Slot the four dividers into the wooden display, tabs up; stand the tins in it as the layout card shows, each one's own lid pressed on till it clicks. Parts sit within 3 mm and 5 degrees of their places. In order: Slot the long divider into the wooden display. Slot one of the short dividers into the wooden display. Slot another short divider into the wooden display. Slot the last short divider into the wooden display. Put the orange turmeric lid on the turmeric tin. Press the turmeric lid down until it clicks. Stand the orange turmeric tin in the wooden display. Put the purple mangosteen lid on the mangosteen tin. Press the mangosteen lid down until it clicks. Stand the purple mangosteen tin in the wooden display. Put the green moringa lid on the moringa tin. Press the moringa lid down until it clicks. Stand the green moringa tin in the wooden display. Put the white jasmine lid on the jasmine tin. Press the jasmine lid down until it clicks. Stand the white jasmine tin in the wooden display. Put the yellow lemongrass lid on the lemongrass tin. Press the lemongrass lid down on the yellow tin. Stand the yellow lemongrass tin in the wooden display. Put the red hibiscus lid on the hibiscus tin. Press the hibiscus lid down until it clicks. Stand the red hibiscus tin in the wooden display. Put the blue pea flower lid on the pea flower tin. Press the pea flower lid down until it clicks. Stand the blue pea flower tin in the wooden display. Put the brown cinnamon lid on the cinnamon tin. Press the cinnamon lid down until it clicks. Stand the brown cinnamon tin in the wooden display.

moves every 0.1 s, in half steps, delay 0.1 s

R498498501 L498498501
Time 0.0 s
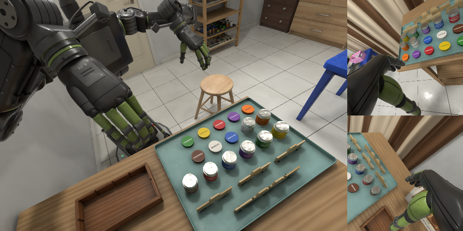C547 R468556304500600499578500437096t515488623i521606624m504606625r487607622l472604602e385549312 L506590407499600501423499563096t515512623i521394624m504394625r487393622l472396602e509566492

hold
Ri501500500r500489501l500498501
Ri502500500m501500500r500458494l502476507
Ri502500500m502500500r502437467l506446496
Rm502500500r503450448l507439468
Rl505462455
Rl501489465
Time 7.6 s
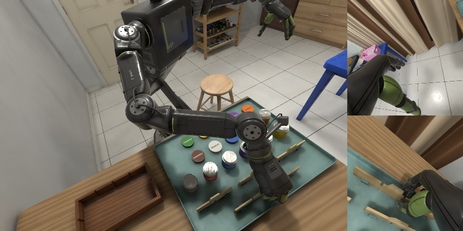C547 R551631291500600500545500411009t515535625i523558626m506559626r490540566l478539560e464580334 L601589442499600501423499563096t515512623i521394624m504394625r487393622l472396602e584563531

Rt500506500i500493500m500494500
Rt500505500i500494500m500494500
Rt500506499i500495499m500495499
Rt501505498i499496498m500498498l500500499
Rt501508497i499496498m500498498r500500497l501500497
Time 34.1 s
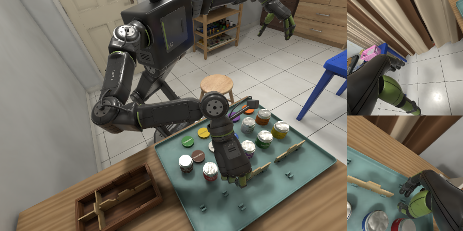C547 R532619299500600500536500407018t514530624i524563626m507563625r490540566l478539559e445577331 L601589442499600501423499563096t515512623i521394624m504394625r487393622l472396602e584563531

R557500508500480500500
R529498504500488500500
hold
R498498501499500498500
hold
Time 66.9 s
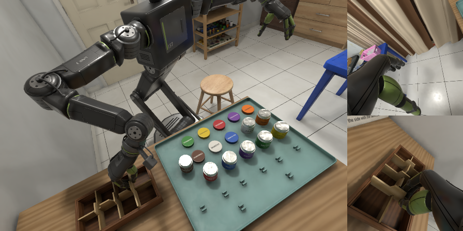C547 R443629300499600495414497450000t515539624i523553625m507553626r490543557l478541552e399557343 L601589442499600501423499563096t515512623i521394624m504394625r487393622l472396602e584564531

R498512501
hold
hold
R501500502t501512496i499494498m499495497
Rt500504499i500498499m500498499
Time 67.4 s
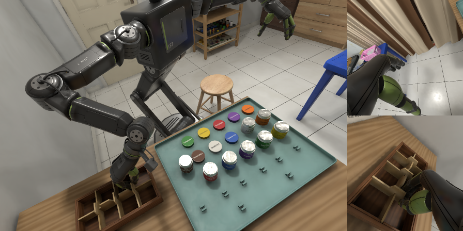C547 R443631300500600495414497450000t515539624i523553625m507552626r490543556l478541551e399557343 L601589442499600501423499563096t515512623i521394624m504394625r487393622l472396602e584564531

Rt500499500i500501500m500501500
Rt500497500i500503500m500503500
Rt500495500i500505500m500505500
Rt500492500i500509500m500512499r500500503l500500503
Rt500495500i500506500m499508499r500499504l500499503
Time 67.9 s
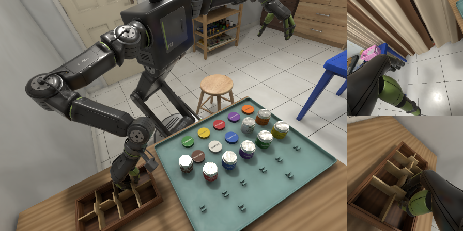C547 R443631300500600495414497450011t515533625i523559625m507559626r490543557l478541552e399557343 L601589442499600501423499563096t515512623i521394624m504394625r487393622l472396602e584564531

Rt500498500r500498507l501498506
R498492501m499500500r500499504l501499503
R500466500r500501503l500500503
R503434501r500500502l500500502
R511414508i501500500r500500502
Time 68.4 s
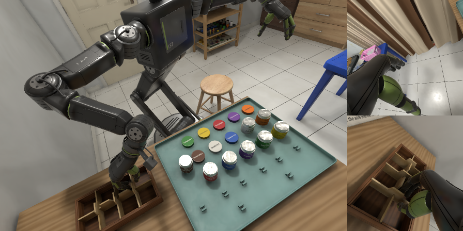C547 R443625300500600495414497450017t515531625i523562625m506563625r490542563l478540558e398556344 L601589442499600501423499563096t515512623i521394624m504394625r487393622l472396602e584564531

R525414519498498501500
R553444536501490502500r500499501l501500501
R577480549503484501500r500499501
R579502548503484501500
R567504541500488500500r500500501e546518471
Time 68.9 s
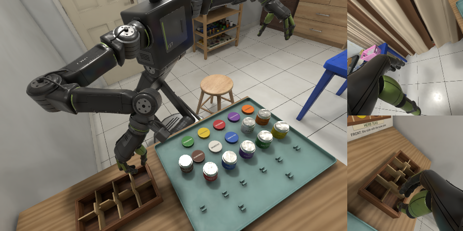C547 R457613310500600495419497442017t515531625i524562625m506563625r490540565l479540559e404559340 L601589442499600501423499563096t515512623i521394624m504394625r487393622l472396602e584564531

R559504538502488499500e547500473 Le500496500
R568504545502486499500e559486467
R582504554502484499500e579482462
R591502558501484502500e593480464 Le500500500
R591502560503482501500e604484467
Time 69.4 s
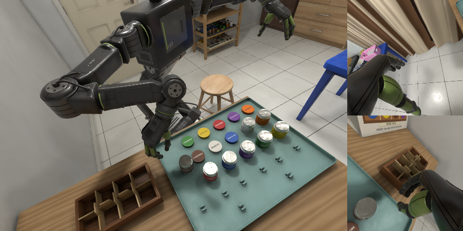C547 R478614322500600496427497432017t515531625i524562625m506563625r490540566l479540559e423556332 L601589442499600501423499563096t515512623i521394624m504394625r487393622l472396602e584563531

R594504561502482499500e609478476 Le500496500
R592506562502482499500e615468484
R591504560503482501500e623456496
R591502560504482500500e622448508
R591502560502484499500e623448520
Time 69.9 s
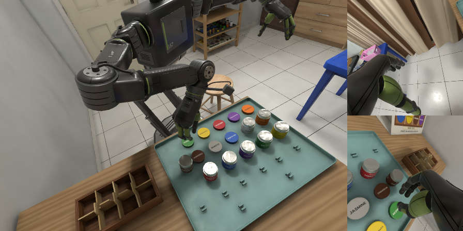C547 R500616337499600497438497422017t515531625i524562625m506563625r490540566l479540559e448549328 L601589442499600501423499563096t515512623i521394624m504394625r487393622l472396602e584563531

R593502559502482499500e621460530
R591504560502482499500e611468537
R591504560504482498500e603478543
R591504560502482499500e595494545
R592504557502482499500e587506547
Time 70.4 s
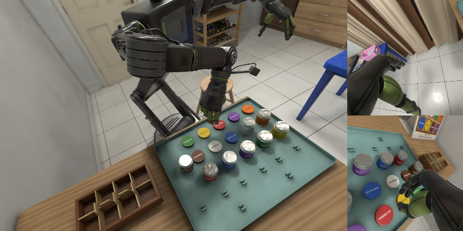C547 R528617355500600498453498412017t515531625i524562625m506563625r490540566l479540559e484539340 L601589442499600501423499563096t515512623i521394624m504394625r487393622l472396602e584563531

R592504557502482499500
R591504558502482499500
R591504558502482499500
R591504558502482499500
R577502549502484499500
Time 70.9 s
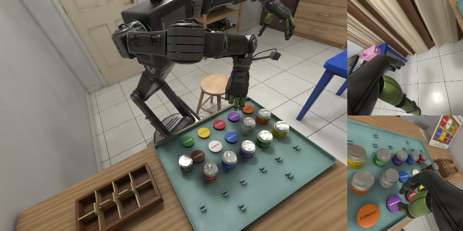C547 R551619369499600499466499406017t515531625i524562625m506563625r490540566l479540559e501542352 L601589442499600501423499563096t515512623i521394624m504394625r487393622l472396602e584563531

R559502538501488497500
R535500521501492497500
hold
hold
hold
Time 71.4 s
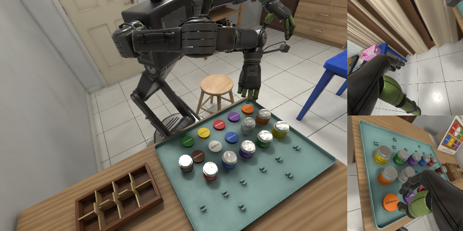C547 R562619377500600500474500403017t515531625i524562625m506563625r490540566l479540559e510545361 L601589442499600501423499563096t515512623i521394624m504394625r487393622l472396602e584563531

hold
hold
hold
R496498500
hold
hold
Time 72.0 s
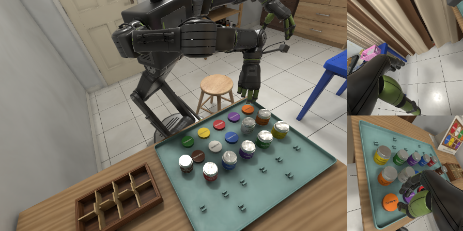C547 R562619377500600500474500403017t515531625i524562625m506563625r490540566l479540559e509545361 L601589442499600501423499563096t515512623i521394624m504394625r487393622l472396602e584563531

hold
Rt500498500i500504501m500498499
Rt499487502i498516503m499489491
Rt500472502i497530502m499480472
Rt500464499i494534498m500483458
Rt501470496i495527495m501493463
Rt500483496i494514496m501500481
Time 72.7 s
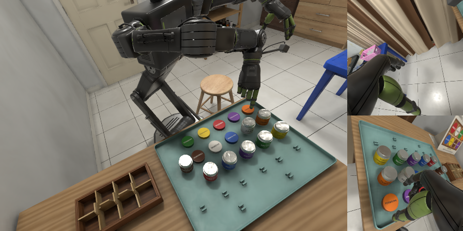C547 R562619377500600500474500403055t515499626i520596626m505542588r490540566l479540559e509545361 L601589442499600501423499563096t515512623i521394624m504394625r487393622l472396602e584563531

Rm500500494
Rm500501497
hold
hold
Rt500515502i500484502
Rt500517502i500482502
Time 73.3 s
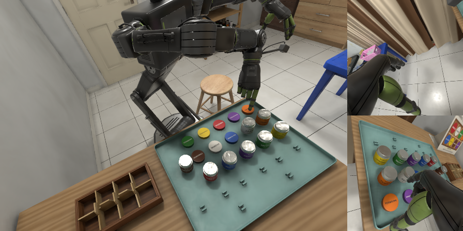C547 R562619377500600500474500403067t515491624i515601625m506544575r490540566l479540559e509545361 L601589442499600501423499563096t515512623i521394624m504394625r487393622l472396602e584563531

Rt500515501i500485501
Rt500510500i500496500
Rt500504500i500496500
Rt500502500i500498500
Rt500506500i500493500m500500498r500500499l500500499
Rt500500499i500499500m500499500r500499500l500499500
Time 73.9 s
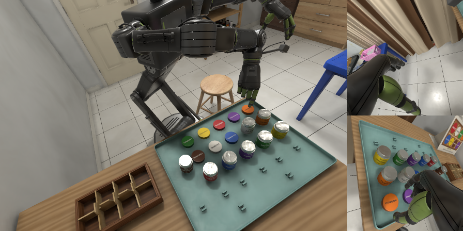C547 R562619377500600500474500403040t515509625i515584626m506544574r490540566l479540559e509545361 L601589442499600501423499563096t515512623i521394624m504394625r487393622l472396602e584563531

Rt500506500i500493500m500500499r500500499l500500499
Rt500499500i500501500m500500501r500500501l500500501
R497506499t500499500i500502500
R500530500
R500550500
R502558499
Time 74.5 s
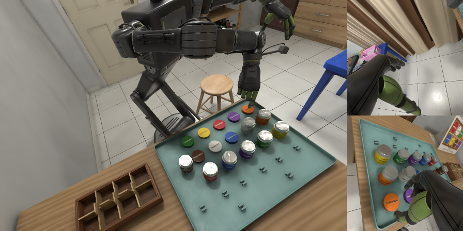C547 R562624377500600500474500403039t515510624i515584626m506544574r490540566l478539560e511548362 L601589442499600501423499563096t515512623i521394624m504394625r487393622l472396602e584563531

R502552499e507544505
R498540501e503544501
R496526500e500534500
hold
hold
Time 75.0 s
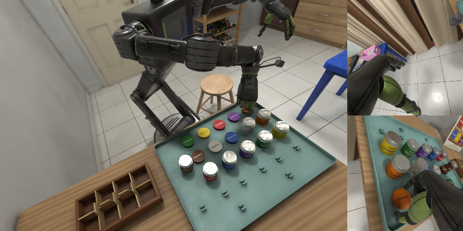C547 R563635376499600500474500403039t515510624i515584626m506544574r490540567l478539560e511557362 L601589442499600501423499563096t515512623i521394624m504394625r487393622l472396602e584563531

hold
Rt500504500i500497500
Rt500505500i500496500
R498498501t500505500i500495500
Rt500504500i500495500
Rt500503500i500495500
Rt500499500i500499500
Rt501504500i501496500m500500499r500500499l500500499
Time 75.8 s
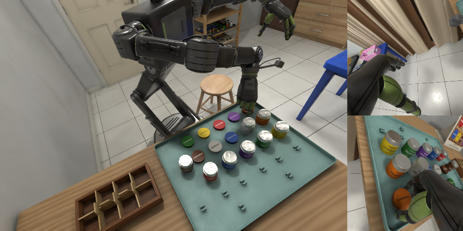C547 R563635377500600500474500403032t515514624i515579626m506544574r490540566l478539560e511557362 L601589442499600501423499563096t515512623i521394624m504394625r487393622l472396602e584563531

Rt501509499i501491499m500500497r500500497l500500497
R497496499t501512498i501489498l501500497
R497474499i501489498m500500497r500500497
R499444498t500512498i501487498m500500497r500500497l501501498
R503420492m500500497r500500497l501501498
R505410482m500500497r500500497l500500498
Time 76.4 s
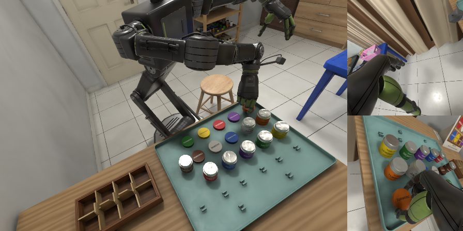C547 R563630376500600500474500403029t515516624i515577625m506544570r490540562l479540556e511554362 L601589442499600501423499563096t515512623i521394624m504394625r487393622l472396602e584563531

R518438455m500500497r500500497l500500498
R533480426
R536506423m500500497r500501497l500501498
R527508440
R515504466499500498500m500500497l500501498
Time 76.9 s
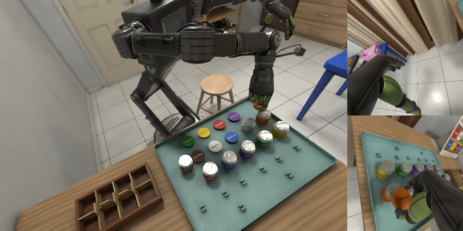C547 R570618362499600500474500403029t515516624i515577625m506544565r490541558l479541553e509548359 L601589442499600501423499563096t515512623i521394624m504394625r487393622l472396602e584563531

R503500488
Rm500501499r499501499l500501499
hold
hold
R498504501r500502499
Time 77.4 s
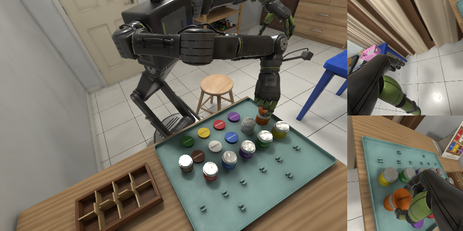C547 R572619359500600500474500403030t515516624i515577625m506545563r490542556l478542551e509549359 L601589442499600501423499563096t515512623i521394624m504394625r487393622l472396602e584563531

R498510501
R496512500
R493510499
R493510499
R496510500
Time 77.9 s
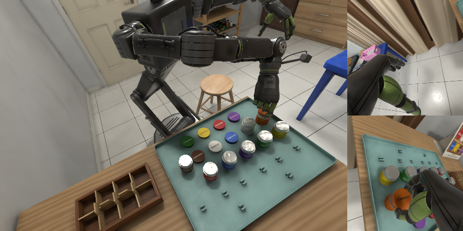C547 R571621359500600500474500404030t515516624i515577625m506545563r490543556l478542551e509550359 L601589442499600501423499563096t515512623i521394624m504394625r487393622l472396602e584563531

R497506499
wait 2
Rt501510499i501490499
Rt500504500i500496500
Rt500499500i500501500
Rt500497500i500503500
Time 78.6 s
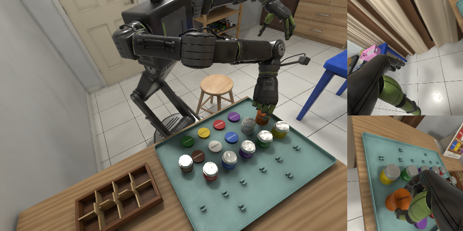C547 R571623359500600500474500403031t515515624i515578626m506545563r490543556l478542551e509551359 L601589442499600501423499563096t515512623i521394624m504394625r487393622l472396602e584563531

Rt500495500i500504500
hold
Rt500498500i500502500m500499503r500498502l500499502
Rm500499507r500499504
Ri500501500m500498507r500498507l501498506
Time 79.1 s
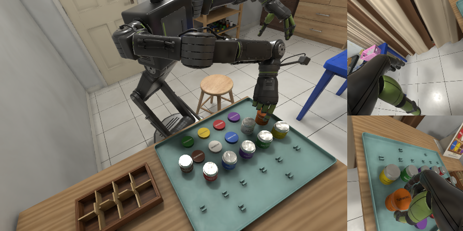C547 R571623359500600500474500403037t515511624i515582625m506544565r490542557l478541552e509551359 L601589442499600501423499563096t515512623i521394624m504394625r487393622l472396602e584563531

R498492501m500500506l500499503
R499486503m500500504r500500504l501498503
R501480506m500501503r500500502l501499503
R501478511r500500502
R504482527m500500501r500500502
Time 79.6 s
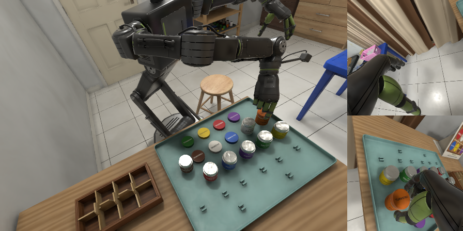C547 R572619360500600500474500403037t515511624i515583625m506544573r490541564l479539558e509549360 L601589442499600501423499563096t515512623i521394624m504394625r487393622l472396602e584563531

R510492544r500500502l500500501
R510502539r500499501l500500501e518518523
R504510522e509532509
R499520507e503538501
R496526500e500538500
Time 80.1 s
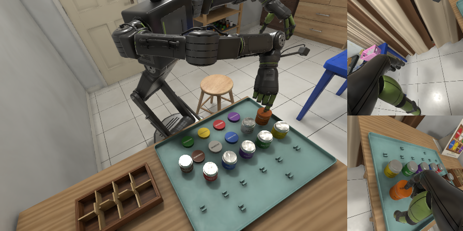C547 R574620368500600499474499404037t515511624i515583625m506543574r490540566l479539559e512554363 L601589442499600501423499563096t515512623i521394624m504394625r487393622l472396602e584563531

R496526500e500532500
Re500518500
R496508502
R495492498i501501501
R490486476e490482485
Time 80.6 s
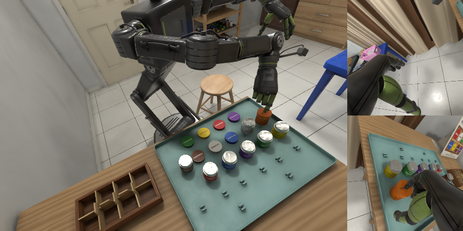C547 R574620368500600498474498404037t515511624i515583625m506543574r490540566l479539559e512555363 L601590442499600501423499563096t515512623i521394624m504394625r487393622l472396602e584563531

R484488452
R481496456
R487506473
R495516489
R498524496
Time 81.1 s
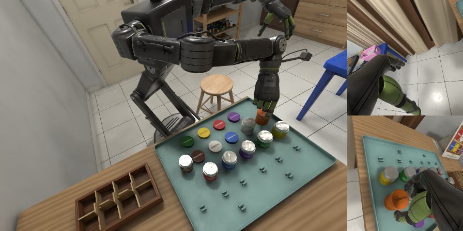C547 R571621359500600500474500404038t515511624i515583626m506543574r490540566l479539559e508554358 L601589442499600501423499563096t515512623i521394624m504394625r487393622l472396602e584563531

R498518501
R497506499
hold
hold
Rt500504500i500498499
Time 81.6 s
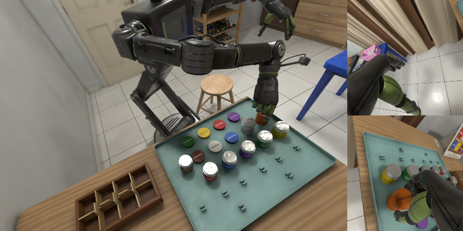C547 R571624359500600500474500403038t515511624i515583626m506543574r490540566l479539559e508555358 L601589442499600501423499563096t515512623i521394624m504394625r487393622l472396602e584563531

Rt500505500i500496499
Ri500495500
Rt500504500i500495500
Ri500495500
Rt500502500i500498500
Rt501510499i501490499m500500498r500500498l500500498
Rt501518497i501482497m500500497r500500497
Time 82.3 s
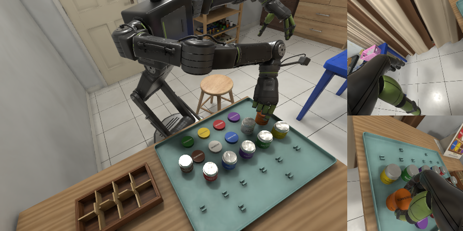C547 R571623359500600500474500404030t515516624i515578625m506543574r490540566l479539559e508555358 L601589442499600501423499563096t515512623i521394624m504394625r487393622l472396602e584563531

Rt502521496i502479496m500500497r500500497l501500497
R497480499t501523495i502478495m500500497r500500497
R497458499m500500497r500500497l501501497
R497432499i502478495m500500497r500500497
R493416499m500500497r500500497l500500498
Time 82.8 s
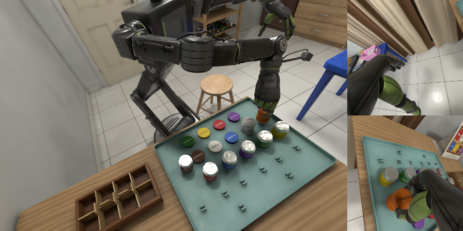C547 R571616359500600500474500404028t515517624i515577625m506544568r490540561l479540555e508551358 L601589442499600501423499563096t515512623i521394624m504394625r487393622l472396602e584563531

R471422485m500500497r500501497l500500498
R440442467
R415470452m500500497r500501498l500501498e432464442
R404490449
R401498448
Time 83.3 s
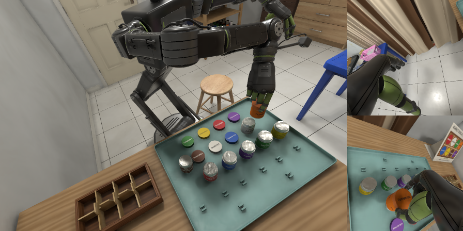C547 R556604350500600500474500403028t515517624i514577625m506544564r490541557l479540552e493541345 L601589442499600501423499563096t515512623i521394624m504394625r487393622l472396602e584563531

R403498447m500501499r499501499l500501499
R404500449
R404500449
R401500448r500502499
R401500448
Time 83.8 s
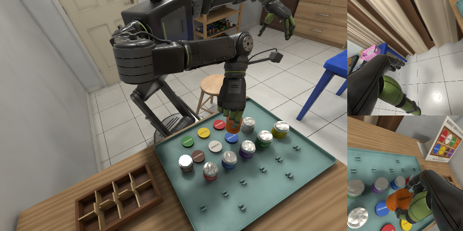C547 R530604336500600500474500403028t515517624i514577625m506545563r490542556l478541551e467540333 L601589442499600501423499563096t515512623i521394624m504394625r487393622l472396602e584563531

R403500447
R403500447
R404500449
R404500449
R402500450
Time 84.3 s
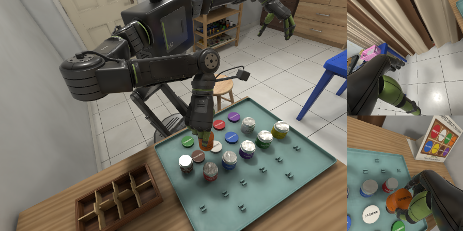C547 R504604321500600500474500404028t515517624i514577625m506545563r490543556l478541551e437543329 L601589442499600501423499563096t515512623i521394624m504394625r487393622l472396602e584563531

R405500451
R406500448
R406500448
R404498449
R404498449
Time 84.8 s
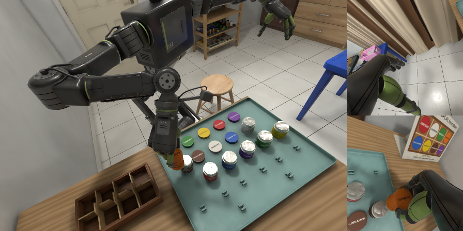C547 R479605307500600501474501403028t515517624i514577625m506545563r490543556l478541551e409552337 L601589442499600501423499563096t515512623i521394624m504394625r487393622l472396602e584563531

R404498449497500499500
R406498448
R406500448e439540554
R405500451
R407498450t500522495
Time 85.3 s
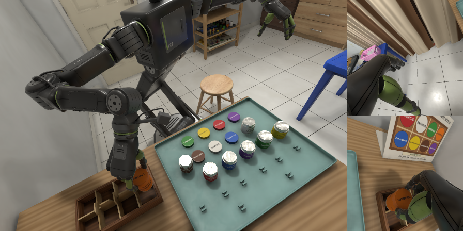C547 R454605292500600500474500403028t515517624i514577625m506545563r490543556l478541551e391562351 L601589442499600501423499563096t515512623i521394624m504394625r487393622l472396602e584563531

R406500448
R406500448
R404498449e479522530
R406498448e486522522
R407500450
